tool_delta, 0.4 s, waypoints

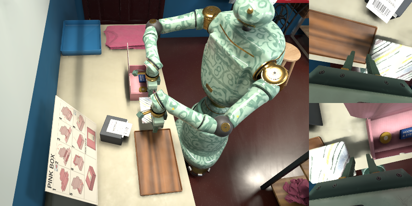R 70 995 835, -1 100 1, -12 -1 99, 34. L 97 995 619, -2 100 -1, -13 1 99, 34. Base. Camera 1123, 8 79 61, 100 -10 0

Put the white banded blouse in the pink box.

R499497499501500500502 L500504499498500500502 B469405498
